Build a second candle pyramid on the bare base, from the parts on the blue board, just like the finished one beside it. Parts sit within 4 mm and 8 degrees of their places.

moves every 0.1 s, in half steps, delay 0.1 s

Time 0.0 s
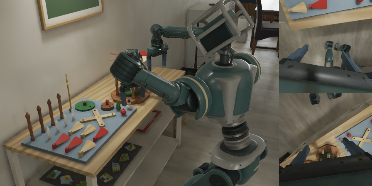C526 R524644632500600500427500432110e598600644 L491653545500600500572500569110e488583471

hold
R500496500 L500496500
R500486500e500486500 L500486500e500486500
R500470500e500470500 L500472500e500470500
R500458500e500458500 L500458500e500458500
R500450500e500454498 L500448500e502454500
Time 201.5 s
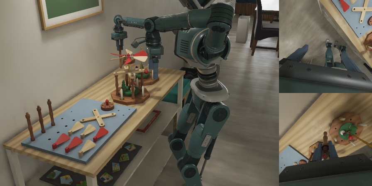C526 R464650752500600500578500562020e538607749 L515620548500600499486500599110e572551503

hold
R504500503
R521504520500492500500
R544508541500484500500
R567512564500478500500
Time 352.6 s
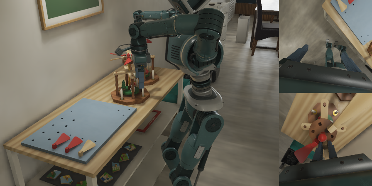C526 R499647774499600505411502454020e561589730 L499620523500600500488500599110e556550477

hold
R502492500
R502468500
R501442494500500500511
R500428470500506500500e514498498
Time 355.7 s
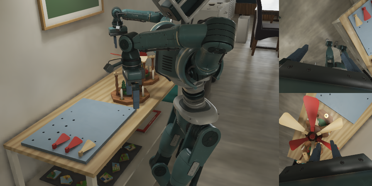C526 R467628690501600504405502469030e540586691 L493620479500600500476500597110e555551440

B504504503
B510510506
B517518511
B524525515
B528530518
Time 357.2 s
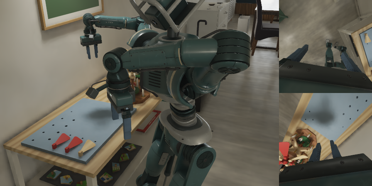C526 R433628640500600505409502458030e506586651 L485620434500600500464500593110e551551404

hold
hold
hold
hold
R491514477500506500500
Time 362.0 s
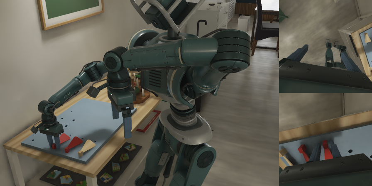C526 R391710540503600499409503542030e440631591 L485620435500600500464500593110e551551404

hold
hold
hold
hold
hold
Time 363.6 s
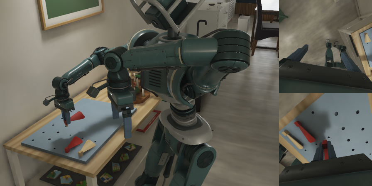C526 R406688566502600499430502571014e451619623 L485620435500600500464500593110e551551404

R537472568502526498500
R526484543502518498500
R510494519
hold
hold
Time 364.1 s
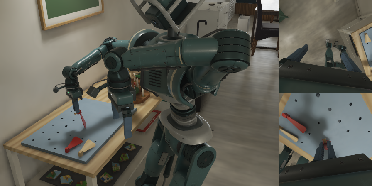C526 R414682581503600499446502584001e461610635 L485620435500600500464500593110e551551404

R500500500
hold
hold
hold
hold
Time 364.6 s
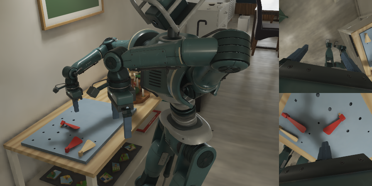C526 R414682581503600499446502584000e461611635 L485620435500600500464500593110e551551404

hold
hold
R495520507500490502500
R490542513500476502500
R486560518501466504500
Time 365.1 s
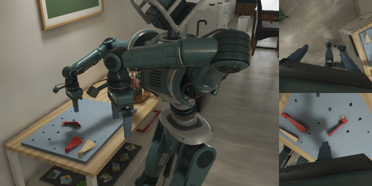C526 R413684581502600500444502583000e461611635 L485620435500600500464500593110e551551404

R484566518501464504500
R487558512501476504500
R492544501
R495530491
R492522485
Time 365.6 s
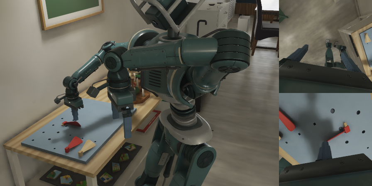C526 R410698584500600500426500568000e460616633 L485620435500600500464500593110e551551404

R492518483
R492516483
R494516487
R495516491
R497516492
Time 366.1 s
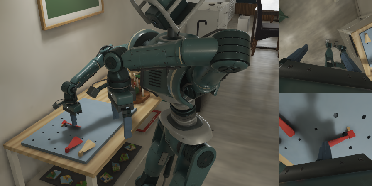C526 R408704580500600500426500568000e457620629 L485620435500600500464500593110e551551404

R497516494
R499514494
R499512496
R498510498
R498508498
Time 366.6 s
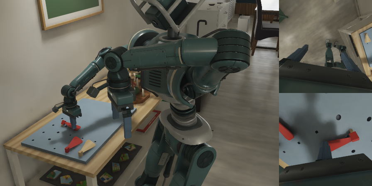C526 R408707579500600501426500568000e456622627 L485620435500600500464500593110e551551404

hold
hold
R500496500
R500490500
R500480500
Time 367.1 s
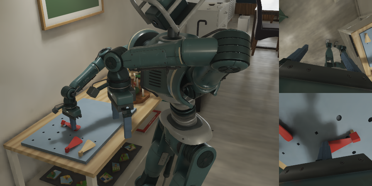C526 R407708578500600501426500568000e456623626 L485620435500600500464500593110e551551404

R500472500
R500468500
R500468500
R500480500
hold
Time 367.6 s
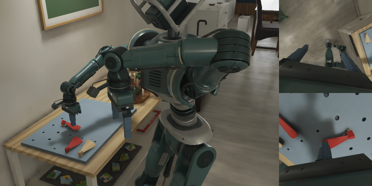C526 R408701578500600500426500568000e457620628 L485620435500600500464500593110e551551404

R500500500
hold
hold
hold
hold
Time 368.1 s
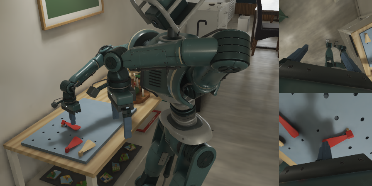C526 R408700578500600500426500568000e457619628 L485620435500600500464500593110e551551404

hold
hold
hold
hold
hold
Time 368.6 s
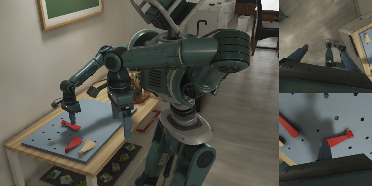C526 R407700578500600500426500568000e457619628 L485620435500600500464500593110e551551404

hold
hold
hold
hold
hold
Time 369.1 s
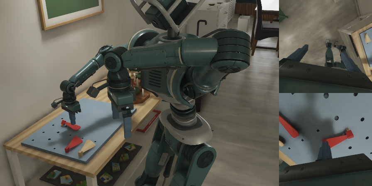C526 R408700578500600500426500568000e457619628 L485620435500600500464500593110e551551404

hold
hold
hold
hold
hold
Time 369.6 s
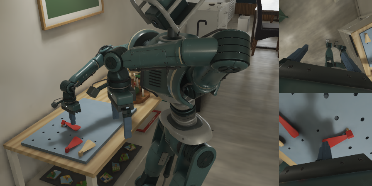C526 R408700578500600500426500568000e457619628 L485620435500600500464500593110e551551404

hold
hold
hold
hold
hold
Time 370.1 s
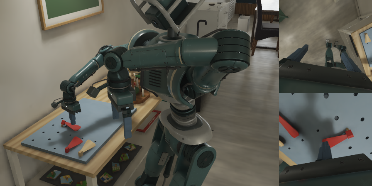C526 R408700578500600500426500568000e457619628 L485620435500600500464500593110e551551404

hold
hold
hold
hold
hold
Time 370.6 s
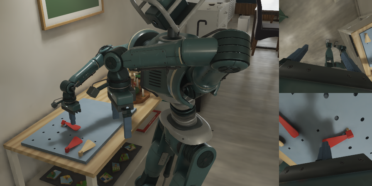C526 R408700578500600500426500568000e457619628 L485620435500600500464500593110e551551404

hold
hold
hold
hold
hold
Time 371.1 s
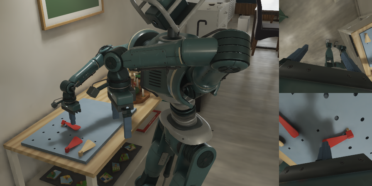C526 R408700578500600500426500568000e457619628 L485620435500600500464500593110e551551404

hold
hold
hold
hold
hold
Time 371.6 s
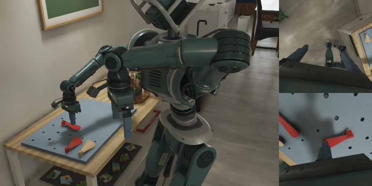C526 R408700578500600500426500568000e457619628 L485620435500600500464500593110e551551404

hold
hold
hold
hold
hold
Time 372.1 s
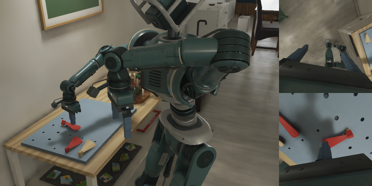C526 R408700578500600500426500568000e457619628 L485620435500600500464500593110e551551404

hold
hold
hold
hold
hold
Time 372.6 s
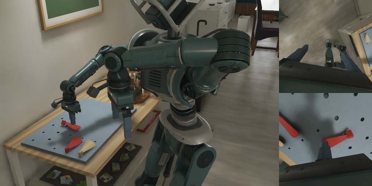C526 R408700578500600500426500568000e457619628 L485620435500600500464500593110e551551404

hold
hold
hold
R495484507494516497527
R492466513485532496500
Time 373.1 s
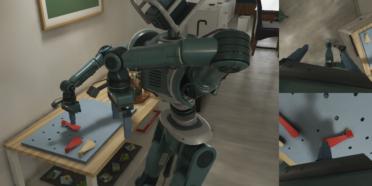C526 R408700578500600500426500568000e457619628 L485620435500600500464500593110e551551404

R487448522477548497500
R485440524473556497500
R481440525472562500500
R479452525470562502500
R477482527470562506500
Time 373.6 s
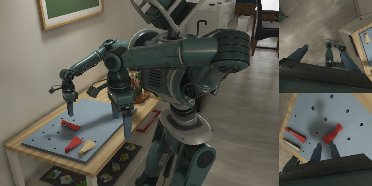C526 R404688583498598481461517591027e463612636 L485620435500600500464500593110e551551404

R474516530471562510500
R474542532472562514500
R474552534474560515500
R478548529480552517500
R481536523486540516500
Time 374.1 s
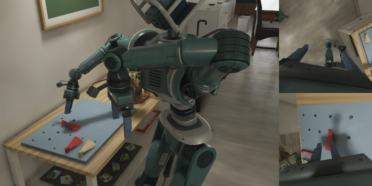C526 R397692591473589463511541590027e471607642 L485620435500600500464500593110e551551404

R489520511493522509500
R497508504
hold
hold
hold
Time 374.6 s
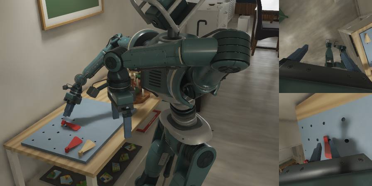C526 R395697594460584463525548584027e472608642 L485620435500600500464500593110e551551404

hold
hold
R500500498
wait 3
R494514497494502503500
R487528492491502505500
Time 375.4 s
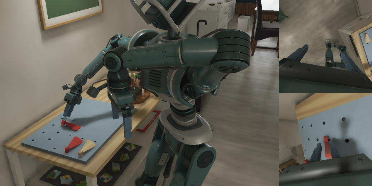C526 R394697594460584463525549584027e471608642 L485620435500600500464500593110e551551404

R484536488
R484532486
R486528488
R489522491
R493512495
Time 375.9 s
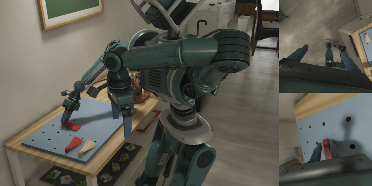C526 R391705591458582460524552582027e468615639 L485620435500600500464500593110e551551404

hold
R500500500
hold
R500500500500500500473
hold
hold
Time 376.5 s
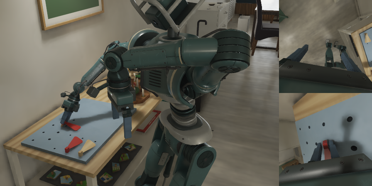C526 R390706590458582460524552582020e468617638 L485620435500600500464500593110e551551404

hold
hold
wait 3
R500470502
R505438507
R515408520502504498500
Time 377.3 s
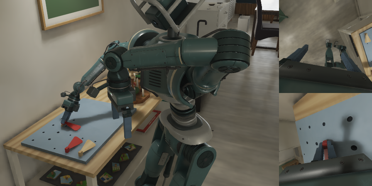C526 R390704590458582460524552582013e468615638 L485620435500600500464500593110e551551404

R529396535503506494500
R541398553505510491500
R553408564505512491500
R557412569505514491500e569412521
R558412571505514489500e572418513
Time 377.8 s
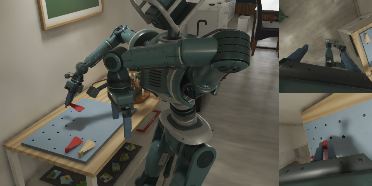C526 R399679601459585466533548582013e479594646 L485620435500600500464500593110e551551404

R558414571505514489500e575424506
R560418573507512489500
R560420577505514489500
R563424579504514487500
R567430580504514487500
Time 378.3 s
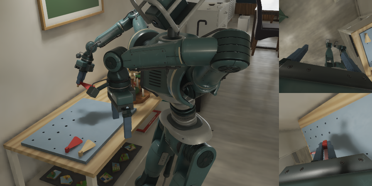C526 R414657621463590476547540579013e500573648 L485620435500600500464500593110e551551404

R567434584506514487500
R570438588506516485500
R572444588504516485500e560476480
R574450591504516485500e554482481
R576456593504516485500e544482480
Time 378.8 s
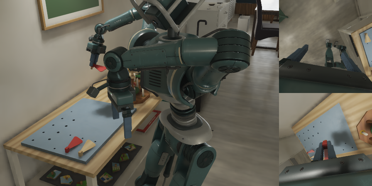C526 R432640643472595485562530573013e518563643 L485620435500600500464500593110e551551404

R579462595506518485500e534482482
R581468595506518483500
R581474596504516483500
R581480596502516484500
R581486598504516483500
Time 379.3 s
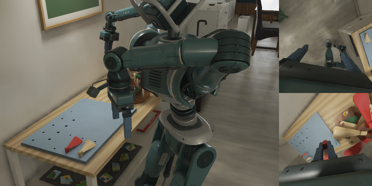C526 R453630669483598492576518563013e527559639 L485620435500600500464500593110e551551404

R583492598504518483500
R583498598504518483500
R581502595502516484500
R569504580502512486500
R552506562500510488500
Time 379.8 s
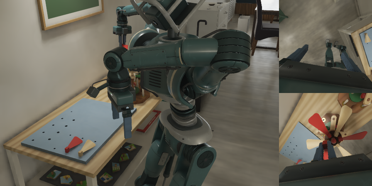C526 R475628695496600495586505550013e524561641 L485620435500600500464500593110e551551404

R529504535
hold
hold
R500500500
hold
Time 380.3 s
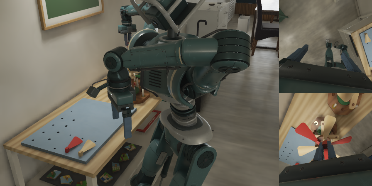C526 R482629703502600496589501546013e521563643 L485620435500600500464500593110e551551404

hold
B497497500
B491491500
B484485500
B478479500
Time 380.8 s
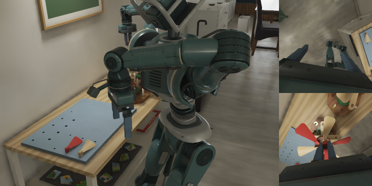C526 R482628704502600496588500547013e522564645 L485620437500600500464500593110e552551406

B473474500
B468469500
B465466500
B463465500
B463464500
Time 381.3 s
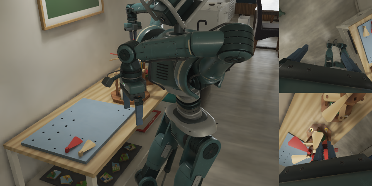C526 R491628723502600496589501547013e531564663 L494620455500600500464500593110e561551424

B463465500
B465466500
B468469500
B472473500
B476477500
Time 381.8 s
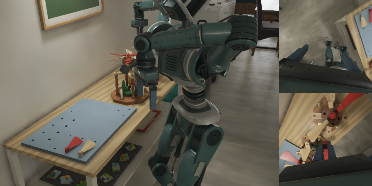C526 R503629747501600495589501547013e542564687 L506620480500600499464500593110e572551448

B482483500
B489489500
B495495500
hold
hold
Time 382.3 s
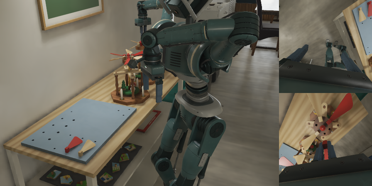C526 R508629758501600495589501547013e547564698 L511620490500600499464501593110e577551459

hold
R500500500
hold
hold
R504512503
R509526507
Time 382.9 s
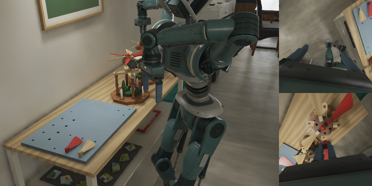C526 R508629758501600496588501547013e547564697 L511620490500600500464500593110e577551459

R507540507
R502546504
R500544500
R500536500
R500520500
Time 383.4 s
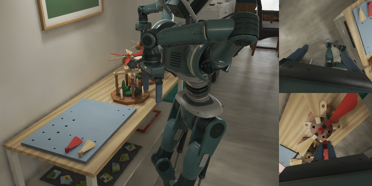C526 R509638759502600495588501547013e547567699 L511620490500600500464500593110e577551459

R500508500
hold
hold
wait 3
R498500500
R492500503
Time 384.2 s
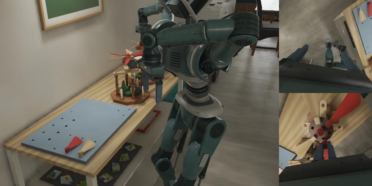C526 R509641759501600496589501547013e547568700 L511620490500600500464500593110e577551459

R491500505
R491502507
R491502505
R492504503
R498504500
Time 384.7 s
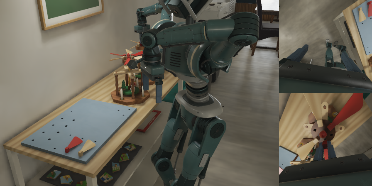C526 R506641760501600496588501547013e545570700 L511620490500600500464500593110e577551459

R502504498
R502504498
R500504498
R500504498
R500504498
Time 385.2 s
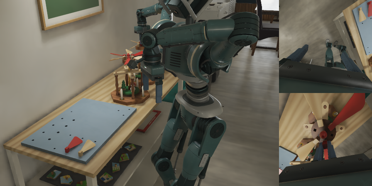C526 R506643759502600496589501547013e545570701 L511620490500600500464500593110e577551459

R502504500
R500506500
R498506500
R498508500
R500510500
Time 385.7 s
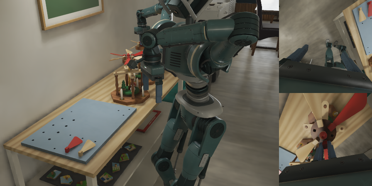C526 R506644759501600496588501547013e545570701 L511620490500600500464500593110e577551459

R502512500
R502512500
R500508500
hold
hold
